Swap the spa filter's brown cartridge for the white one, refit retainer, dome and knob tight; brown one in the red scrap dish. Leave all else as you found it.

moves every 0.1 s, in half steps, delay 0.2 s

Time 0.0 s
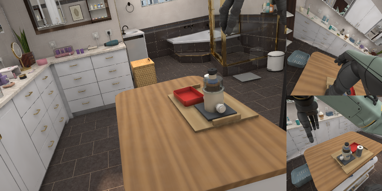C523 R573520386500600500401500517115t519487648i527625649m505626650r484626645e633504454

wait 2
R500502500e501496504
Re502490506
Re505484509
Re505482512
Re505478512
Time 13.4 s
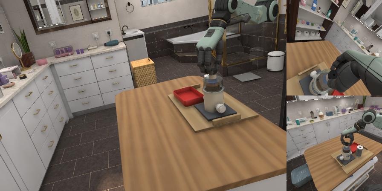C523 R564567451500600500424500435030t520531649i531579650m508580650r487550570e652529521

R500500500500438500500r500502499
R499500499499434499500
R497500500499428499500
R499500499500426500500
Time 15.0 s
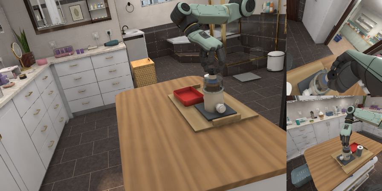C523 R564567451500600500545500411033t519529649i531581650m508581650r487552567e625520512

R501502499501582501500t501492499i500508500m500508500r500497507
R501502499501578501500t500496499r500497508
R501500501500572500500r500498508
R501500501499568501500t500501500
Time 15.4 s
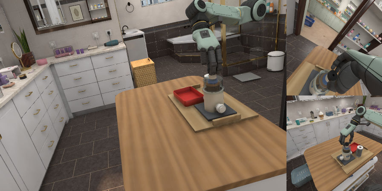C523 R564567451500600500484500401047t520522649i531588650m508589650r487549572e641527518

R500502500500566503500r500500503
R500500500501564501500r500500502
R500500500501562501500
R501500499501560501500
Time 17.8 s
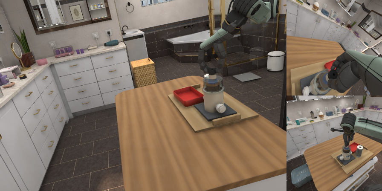C523 R564567451500600500428500569031t520531648i530581649m508581650r487549574e642523500

R500500500500422500500r500501497
R500500500499420501500t500510498i500496499r500501497
R500500500499424501500t500511497m499495498
R500500500499428501500t500512497r500501498
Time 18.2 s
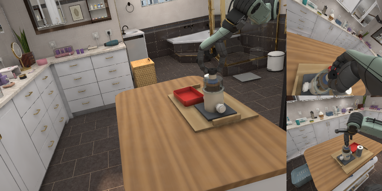C523 R564567451500600501405500532031t520531648i530581650m508581650r487549570e649527511

R500500500497434500500t500513497i500494499m500493498r500502499
R500500500499438499500
R500500500500438500500
R500500500499440501500
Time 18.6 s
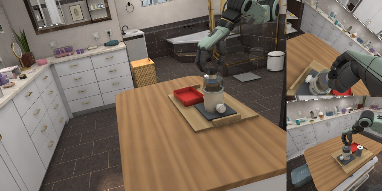C523 R564567451500600500402500480030t520531648i531580650m508581649r487551568e654529519

R500500500497440500500
R500500500499440499500
R499500499500440500500
R499500499500440500500
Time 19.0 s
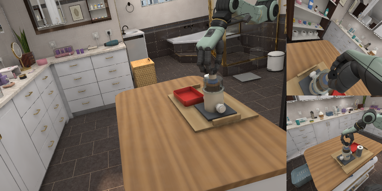C523 R564567451500600500421500439030t519531648i531580650m508581650r487552568e653529521

R500500500500438500500
R500500500500436500500
R499500499500432500500
R499500499501426499500
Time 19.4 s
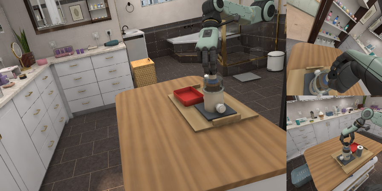C523 R564567451499600500457500409030t519531648i531579650m508581650r487552568e646528520

R499500499501422499500
R499500499500418497500
R500500497501414499500
R500500497501412499500
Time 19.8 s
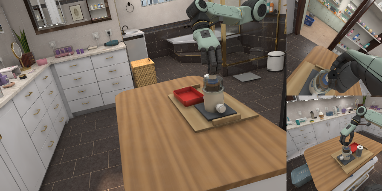C523 R564567451499600500513500401030t520531648i531579650m508580650r487552568e630523514

R500500497501410499500t501513498i499496499m499495499
R500500497501434499500t500506499i499498499m500498499
R501500499501474499500t499500500i501500500m501500500
R501500499501522499500t499500500i500501500m500501500
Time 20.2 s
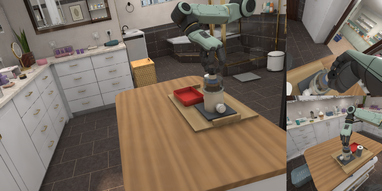C523 R564567451500600499570500429031t521530649i531579650m508580650r487552568e615514506

R501500499503562500500t499499500m500501500
R501502501501584501500i500501500m500502500
R501502501500588500500t500499500i500502500m500502500
R503500500500588500500t500495499i500506500m500506500r500499501
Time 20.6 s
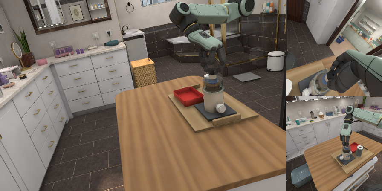C523 R564567451500600500551500414034t520528649i531581650m508581650r487552568e624520511

R503500500500584500500t500492499i499509500m500507500r500498506
R501502499499578501500t500495500i499507500r500497508
R500502500500574503500t500498500r500498508
R501500501501570501500r500499506
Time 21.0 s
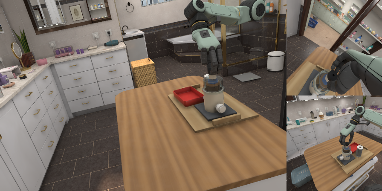C523 R564567451501600500489500401046t519523648i531588650m509588650r487550571e640526518

R501500501501566501500t500501500
R500502500501564501500r500500502
R500502500501562501500r500500501
R500500500500560503500
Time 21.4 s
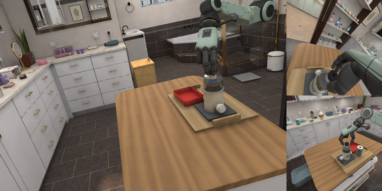C523 R564567451501600500441501419048t519522648i530590650m509589650r487548579e651529521

R500500500500560503500
R500500500500558500500
R500500500500560500500
R500500500501560501500
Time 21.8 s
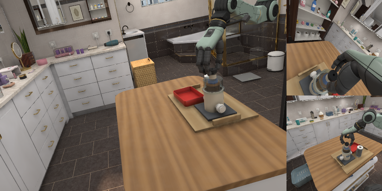C523 R564567451500600500411500454048t519522649i530590650m509589650r487548579e654529521

R501500499503560500500
R500500497501564499500
R499500499500570500500
R499500499500572500500t500502500i500498500m500498500
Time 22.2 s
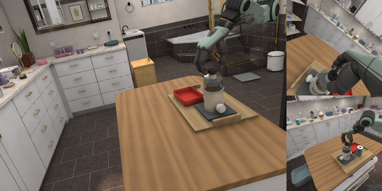C523 R564567451500600500400500499048t519522649i530590650m509589650r487548579e652528515

R500500500501578499500t500505500i500495500m500495500
R500500500501582499500t500508500i500491500m500491500
R500498497501562499500t500510500i500490500m500490500
Rt500509500i500495500m500495500
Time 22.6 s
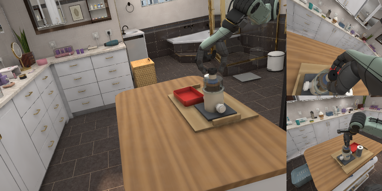C523 R564567451500600499416500554042t520525649i530587650m509586650r487548579e644524503

R501500501501480499500t500498500m499500500
R503500503501438499500t501502499i500498499m499496498
R501500501500420500500t501507498i500495499m499494498r500500497
R500500500500420500500t500513497i499493498m500493498r500500496
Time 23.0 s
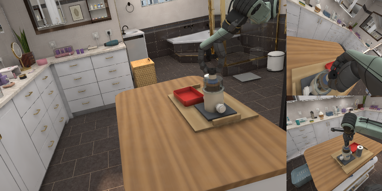C523 R564567451500600500419500559033t520530649i531581650m508582650r487548579e645525505

R500500500500424500500
R500500500499428501500t500512497i499493498m500494498r500500497
R500500500497434500500r500500497
R500500500497438500500r500500497
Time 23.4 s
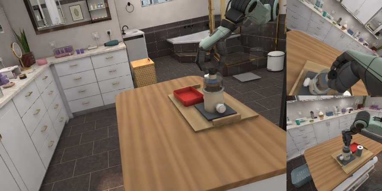C523 R564567451500600501400500504030t520531648i531580650m508580650r487548576e652528516

R500500500499438501500t500512498i499494499r500501497
R501498499500440500500r500501497
R501500499500440500500
R500500500499440501500t499512497r500501497
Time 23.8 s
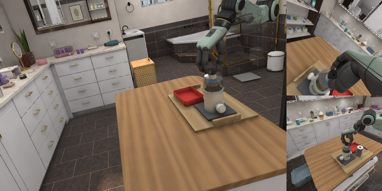C523 R564567451500600500407500462030t520531648i531580650m508579650r487549572e654529521

R500500500499440499500
R500500500499440499500
R499500499500438500500t500512497r499502499
R499500499500436500500
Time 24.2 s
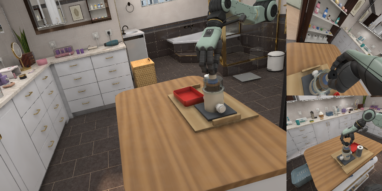C523 R564567451500600500438500421030t519531648i531579650m508580650r487550569e650529521

R500500500500430500500
R500500500500426500500
R499500499501422499500
R499500499501418499500
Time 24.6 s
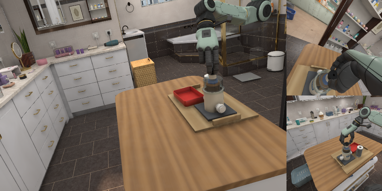C523 R564567451499600500485500401030t519531648i531579650m508579650r486552568e638526517

R499500499501414499500
R499500499501412499500
R500500497501412499500t500511498m501496499
R500500497501438499500t500505499i500498499m500498499
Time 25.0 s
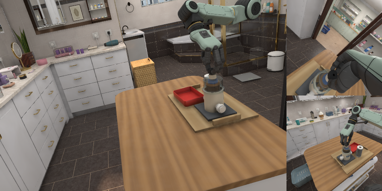C523 R564567451499600500546500411030t520531648i531579650m508579649r486552568e621518510

R501500499501478499500t499500500i500501500m500501500
R501500499501526499500t499500500
R501500499500566500500t499499500m500501500
R501500501500584500500i500501500m500501500
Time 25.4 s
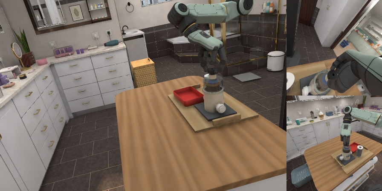C523 R564567451500600500572500431032t521529649i531580650m508580650r486552568e617515507

R503502503500588500500t501499500i500502500m500503500
R503502500500588500500t501495500i500507500m500507500r500499502
R501502499500582500500t500493500i500508500m500508500r500498506
R500500500501578501500t500495500r501497508
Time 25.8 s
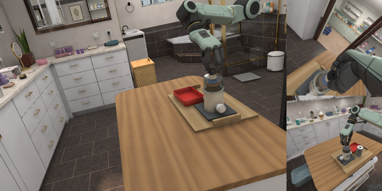C523 R564567451500600500518500402035t520528649i531582650m508582650r486552568e633524515

R500500500501574501500t500498500m500503500r501498508
R501500501501568501500r501499506
R501502501501566501500
R500502500500564503500r500500502
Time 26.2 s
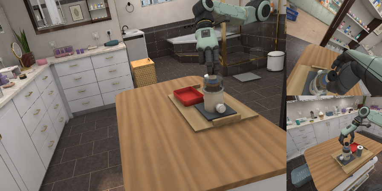C523 R564567451501600500462500408048t520522649i531589650m508589650r487549577e646528520

R500500500500562503500
R500500500501560501500
R500500500500558500500
R501500499500560500500
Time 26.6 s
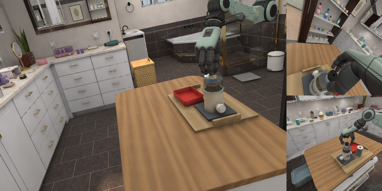C523 R564567451500600500423500436048t520522649i531589650m508589650r487549579e653529521

R501502499501560501500
R500500500501560501500
R500500500500562500500
R499500499500566500500
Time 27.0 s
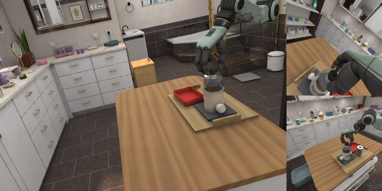C523 R564567451500600499404500471048t520522649i531589650m508589650r487549579e654529520

R500500500501568499500
R499500499501572499500t500503500i500498500m500498500
R499500499501578499500t500506500i500494500m500495500
R501500499501582499500t500509500i500491500m500492500
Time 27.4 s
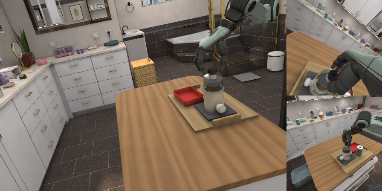C523 R564567451500600499404500527048t520522649i531589650m508589650r487549579e648527510

R501498499501560499500t499511500i500489500m500490500
Rt499504500i500494500m500495500
R501500501501504499500t500499500i500499500m500499500
Rt501504499i499498499m500498499r500500499
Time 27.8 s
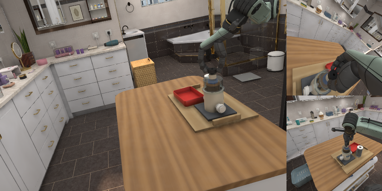C523 R564567451499600499428500569031t519531649i531580650m508582650r487549579e642523500

Rt501510497i499495498m500496498r500500496
R500500500501498499500t501513497i499493498m500494498
R500500500501496499500t501511497m500495498r500500496
R500500500500470500500t501509498i499494499r500500497
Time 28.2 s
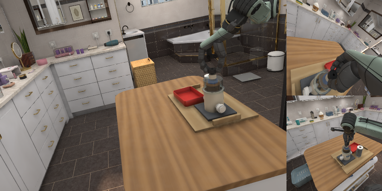C523 R564567451500600500428500569030t520532648i531580650m508581650r487549577e642523500

R500500500500436500500r500500497
R501498501499420499500t501510498r500500497
R500500500497422500500t501511497r500501497
R500500500499426501500r500501497
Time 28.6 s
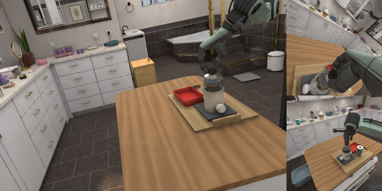C523 R564567451501600501410500543030t520532648i531580650m508581649r487549573e647526508

R500500500499430501500i499494498r500501497
R500500500499436501500
R500498500499438501500t500511498r499501498
R500500500499440501500
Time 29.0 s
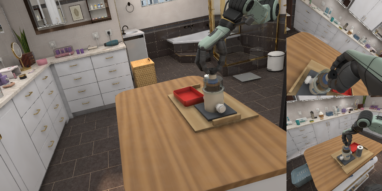C523 R564567451500600501401500489030t521531648i531580650m508580649r487550569e653529518

R499500499499440499500
R499498499500440500500
R500500500500442500500
R500500500500440500500
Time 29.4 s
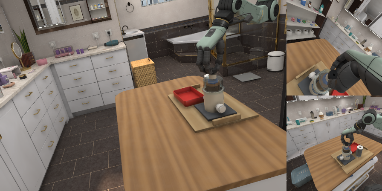C523 R564567451500600500416500446030t520531648i531579650m508580649r486551568e654529521

R499500499500438500500
R499500499499438499500
R499500499499436499500
R499500499500430500500
